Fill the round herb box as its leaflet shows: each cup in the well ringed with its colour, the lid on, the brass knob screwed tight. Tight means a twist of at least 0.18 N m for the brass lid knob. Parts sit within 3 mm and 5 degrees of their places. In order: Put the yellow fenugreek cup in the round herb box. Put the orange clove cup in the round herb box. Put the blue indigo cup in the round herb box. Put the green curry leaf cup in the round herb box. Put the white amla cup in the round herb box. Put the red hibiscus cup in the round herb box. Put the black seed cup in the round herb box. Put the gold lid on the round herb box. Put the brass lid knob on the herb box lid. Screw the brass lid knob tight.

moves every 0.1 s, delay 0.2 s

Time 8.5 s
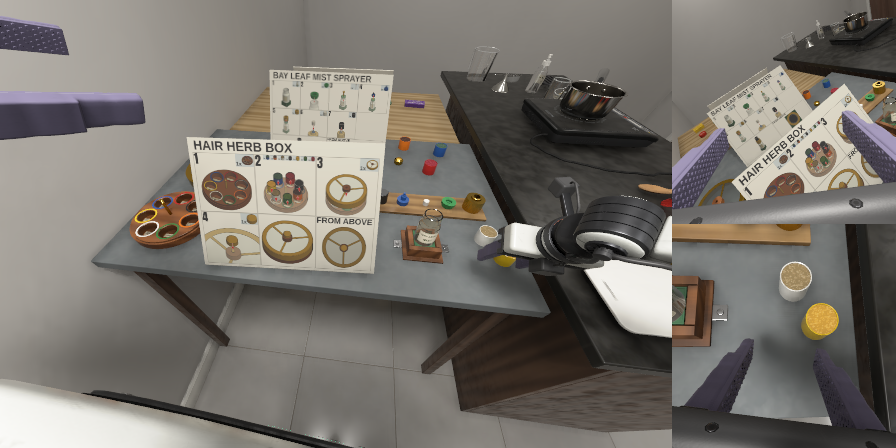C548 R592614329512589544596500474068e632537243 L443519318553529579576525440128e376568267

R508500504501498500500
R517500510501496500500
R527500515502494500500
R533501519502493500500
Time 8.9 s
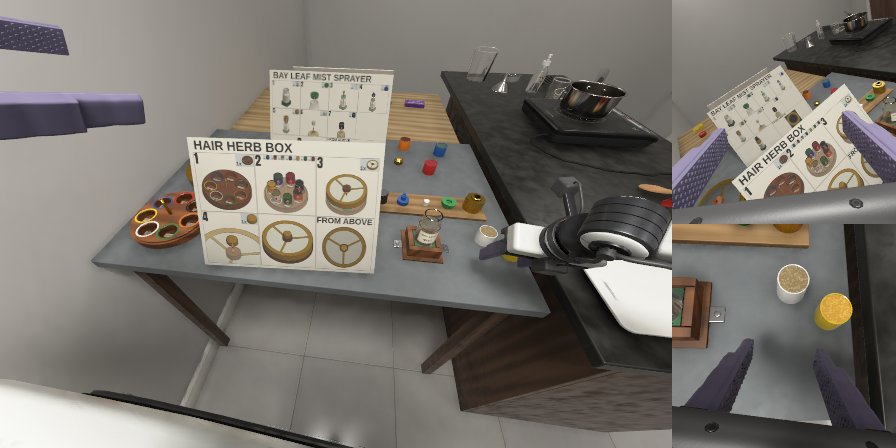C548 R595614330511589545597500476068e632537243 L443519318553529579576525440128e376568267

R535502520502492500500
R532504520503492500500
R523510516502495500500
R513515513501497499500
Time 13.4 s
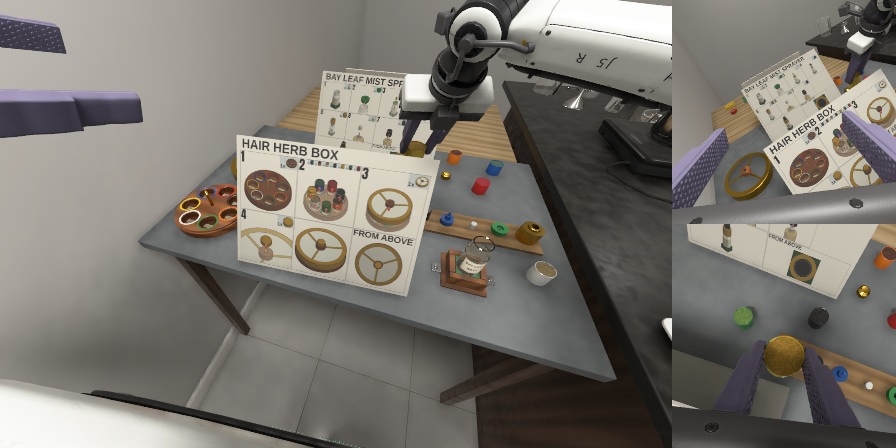C548 R543570371502587550600500495042e593517283 L443519318553529580576525440128e376567267

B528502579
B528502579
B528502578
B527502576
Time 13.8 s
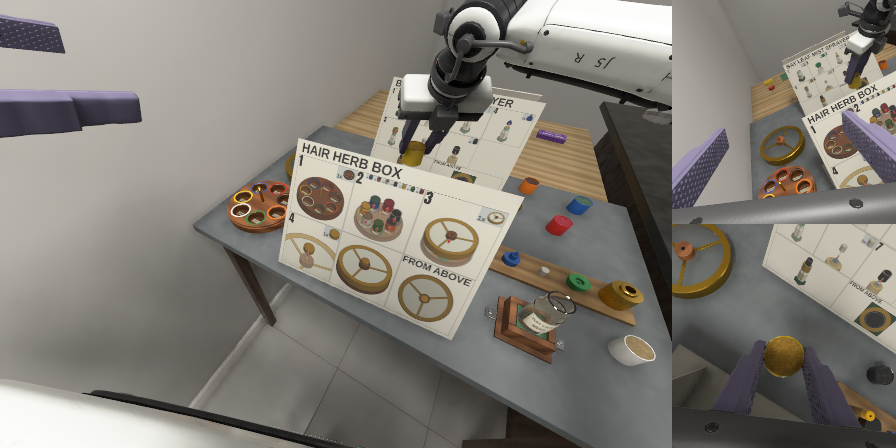C548 R543570371502587550600500495042e593517283 L443518318553529579576525440128e376567267

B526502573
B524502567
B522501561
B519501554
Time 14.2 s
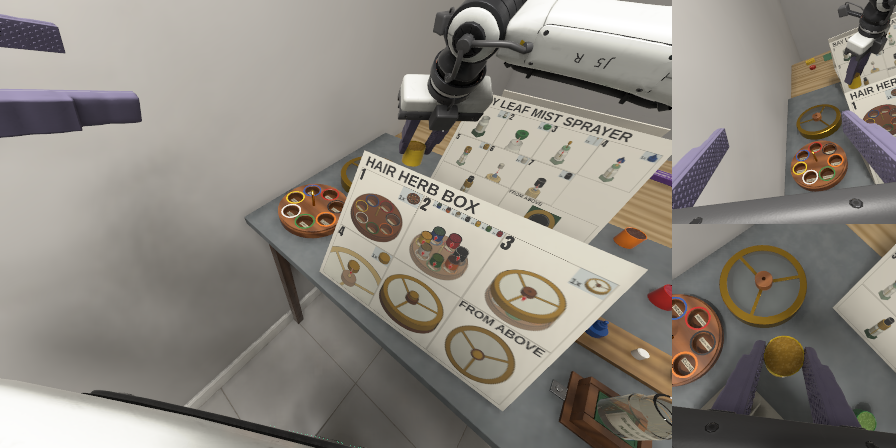C548 R543570371502587550600500495042e593517283 L443518318553529579576525440128e376567267

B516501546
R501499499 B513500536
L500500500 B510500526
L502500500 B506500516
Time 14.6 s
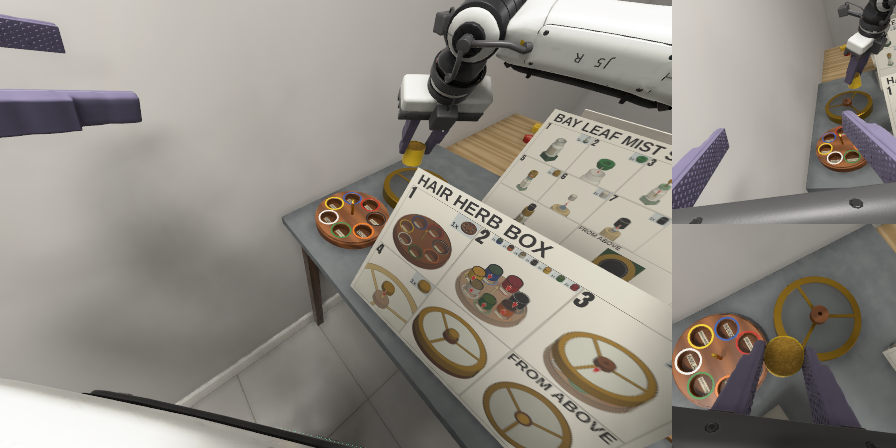C548 R543570371502587550600500495042e593517283 L443519318553529579576525440128e376567267

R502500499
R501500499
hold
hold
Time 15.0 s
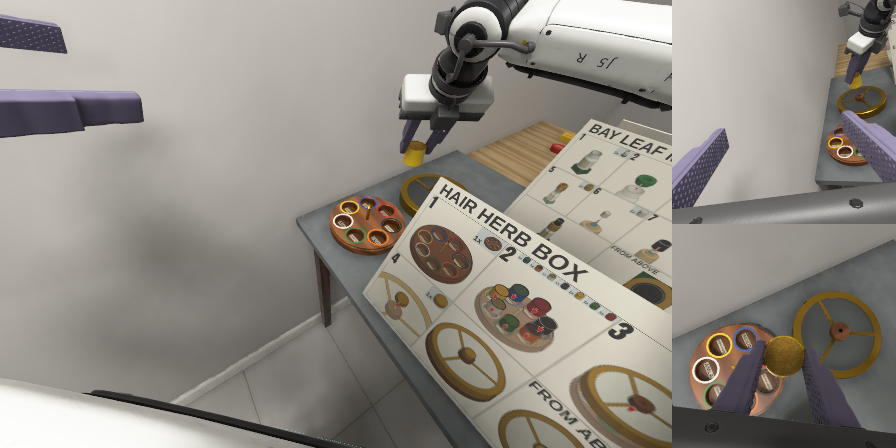C548 R543570370502587550600500495042e594517282 L443519318553529579576525440128e376567267

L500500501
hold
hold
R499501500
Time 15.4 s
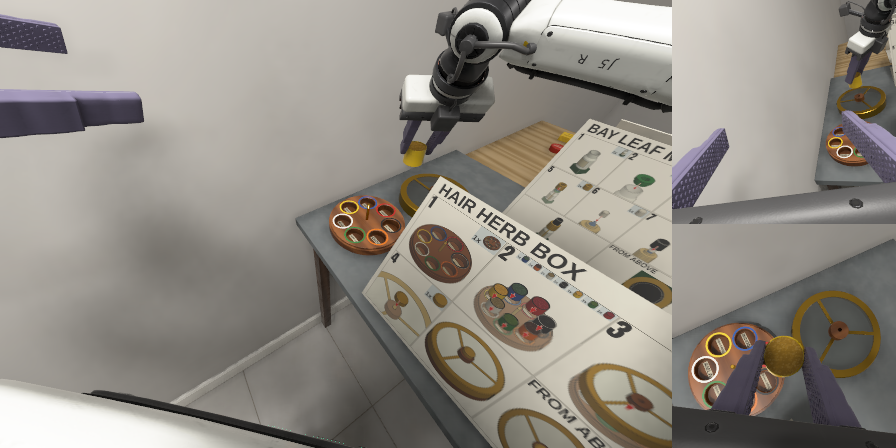C548 R543570370502587550600500495042e594517282 L443519318553529579576525440128e376567267

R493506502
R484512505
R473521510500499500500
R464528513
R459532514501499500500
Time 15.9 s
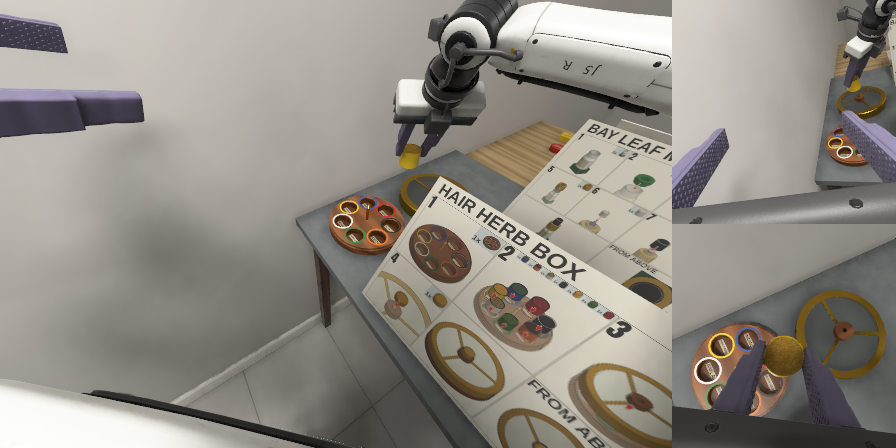C548 R540573371502587550600501495042e591518284 L443518318553529579576525440128e376567267

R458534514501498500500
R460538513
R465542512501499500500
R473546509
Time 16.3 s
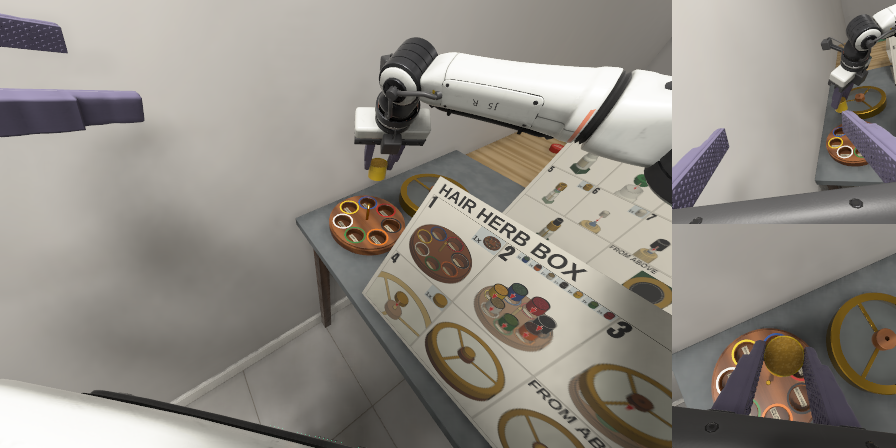C548 R523587377501587549600500497042e576526291 L443519318553529580576525440128e376567267

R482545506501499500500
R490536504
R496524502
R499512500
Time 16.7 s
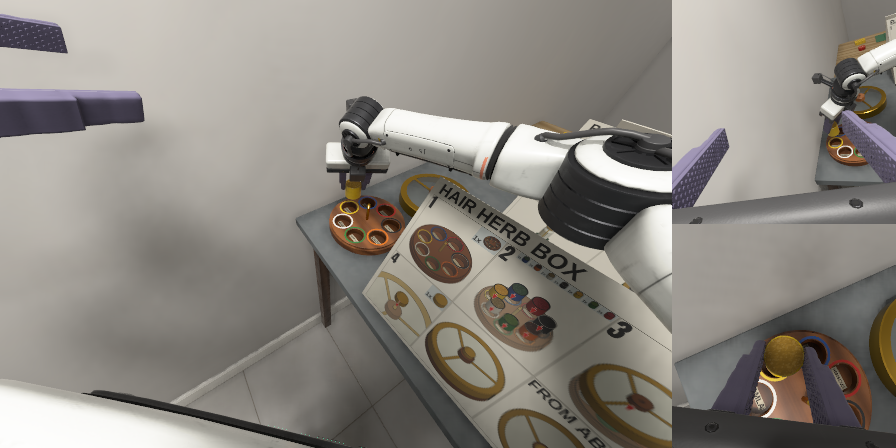C548 R511606381501587550600500498042e561537293 L443519318553529580576525440128e376567267

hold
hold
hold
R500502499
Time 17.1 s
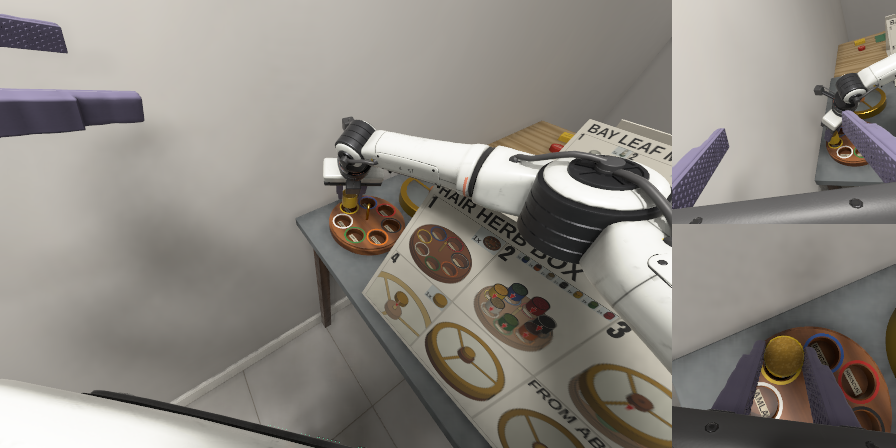C548 R510613382501587550600500498042e560541293 L443519318553529579576525440128e376567267

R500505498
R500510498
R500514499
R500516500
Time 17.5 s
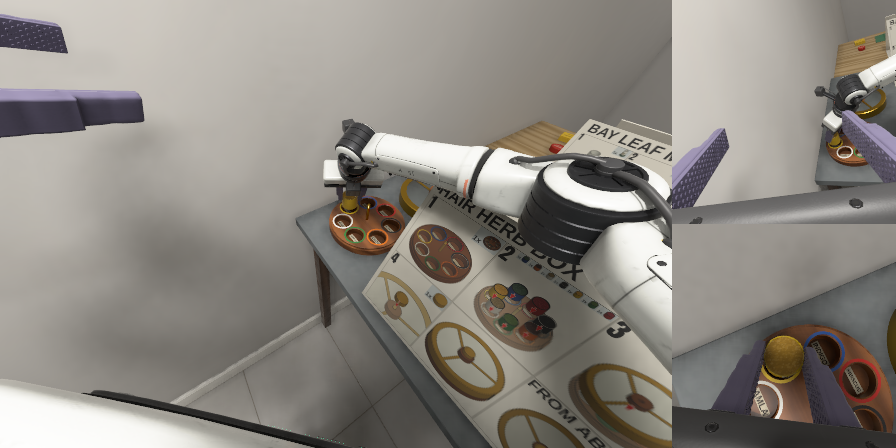C548 R510615381501587550600500498042e560542293 L443519318553529579576525440128e376567267

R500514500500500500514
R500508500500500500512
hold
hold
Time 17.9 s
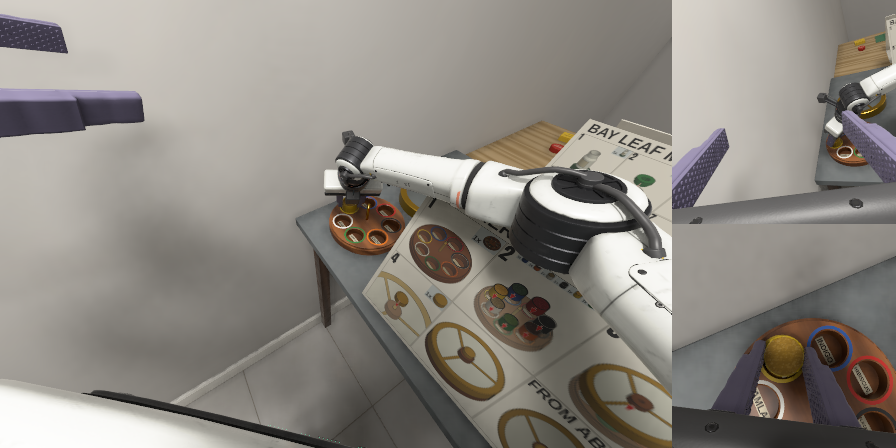C548 R510620381501587550600500498042e559545293 L443519318553529579576525440128e376567267

R500498500
R501489500
R504477499500500500514
R513464498499500500500
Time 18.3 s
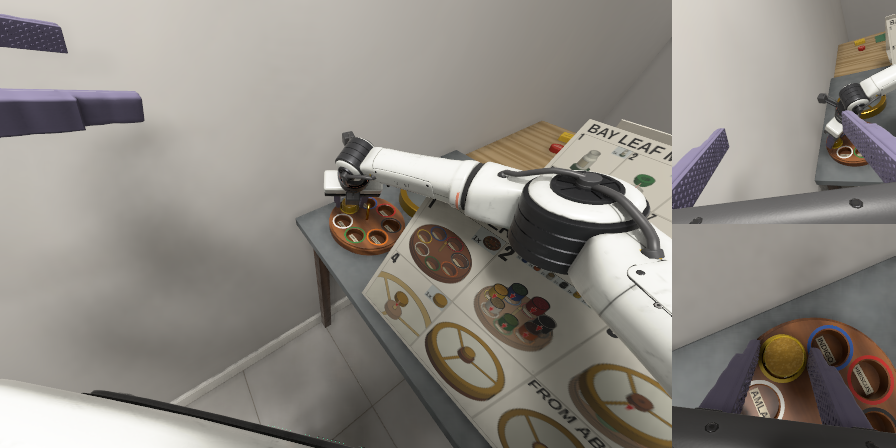C548 R510620381501587550600500498054e559545293 L443519318553529579576525440128e376567267

R524456496498500500500
R537457493497501500500
R547463490496501500500
R551467489495500500500
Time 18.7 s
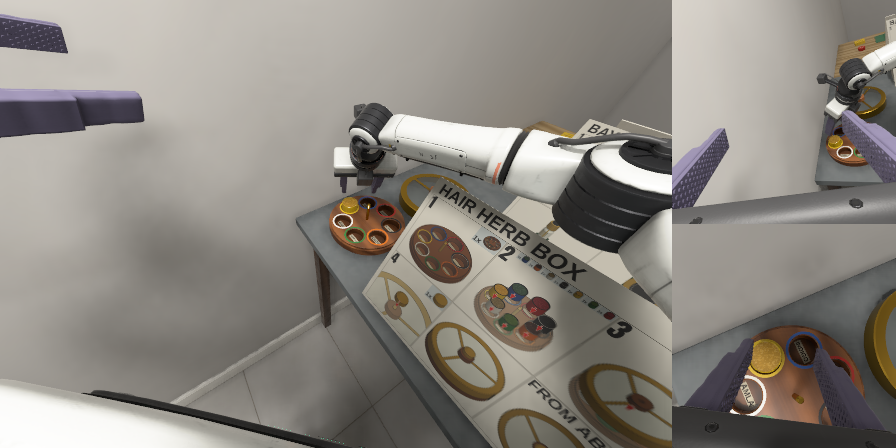C548 R520602379501588548600500498068e571534292 L443519318553529579576525440128e376567267

R553469489495500500500
R554471488496501500500e538482484
R554474485496501500500
R554477481497502500500
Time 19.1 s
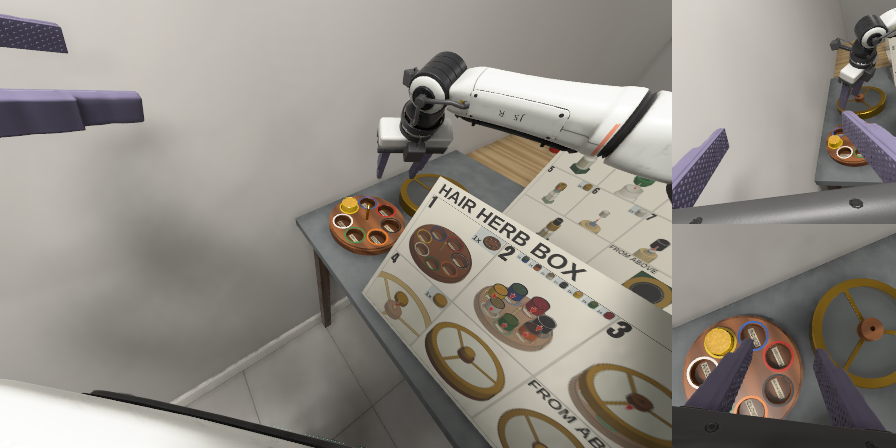C548 R540589375501590544600500497068e585528288 L443519318553529579576525440128e376567267

R554481478498503500500
R554485474499504500500
R554489471500505500500
R552493468501505500500
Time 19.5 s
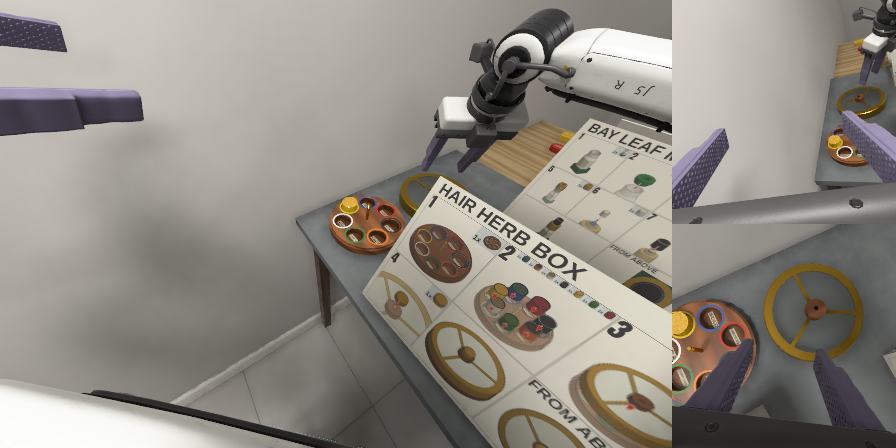C548 R563579366502591541600500494068e602522278 L443518318553529579576525440128e376567267

R552497466501505499500
R551499465502505499500e533502456
R550501464502506500500
R549503462502506500500
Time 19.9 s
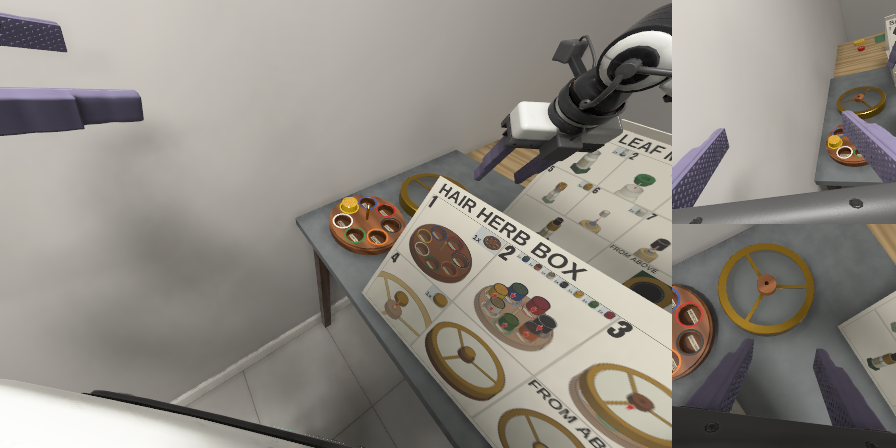C548 R586576352506590543599500487068e620523262 L443518318553529579576525440128e376567267

R548504462503505499500
R548506462503505499500
R548508462502505499500
R547509462502504499500
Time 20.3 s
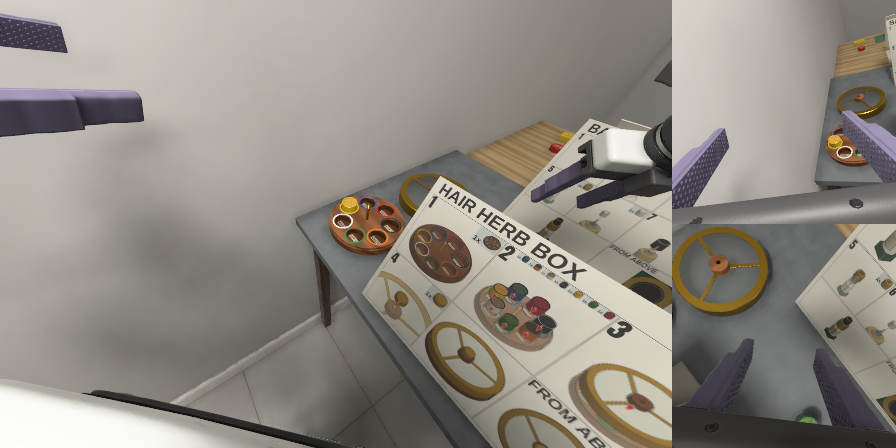C548 R608578336510588547598501479068e632527239 L443518318553529579576525440128e376567267

R547509462503504499500
R547509462503504499500
R548510462503504499500
R548510463503504499500
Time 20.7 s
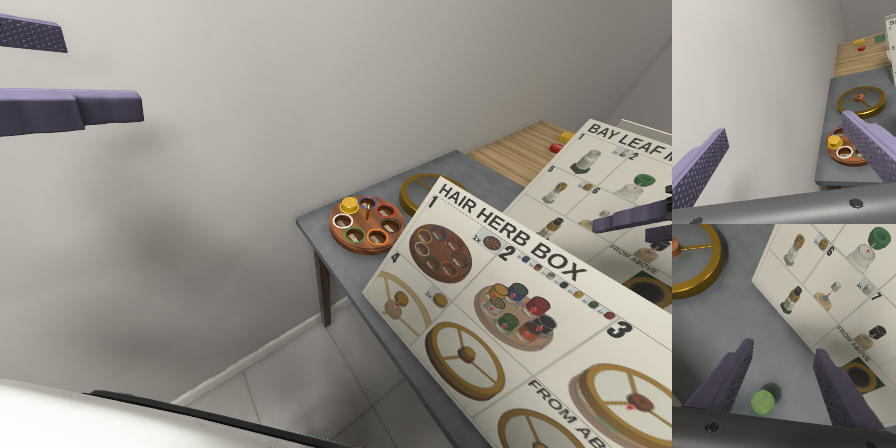C548 R631582317514585551596501472068e636535209 L443518318553529579576525440128e376567267

R549511464502503499500e489513458
R550510465502503499500
R550511466502503499500
R551512467501503499500
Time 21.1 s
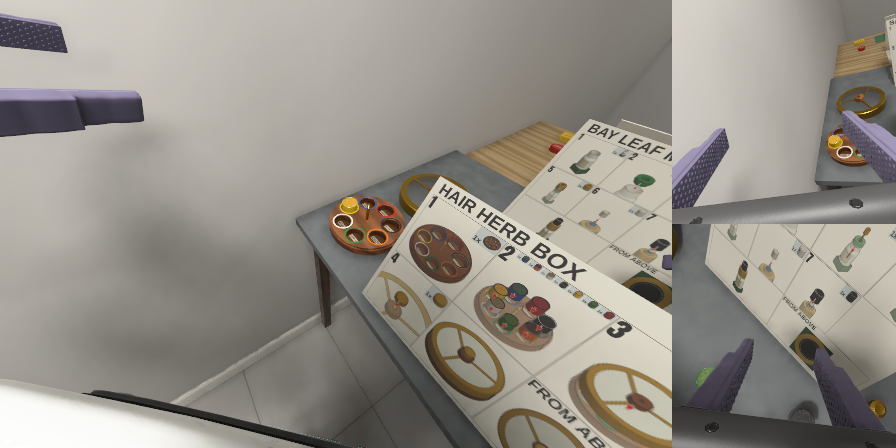C548 R650586303518583554595501468068e634539194 L443518318553529579576525440128e376567267

R552511469501503499500e492508483
R554511472501503499500
R555511475501504499500
R556512479500504499500
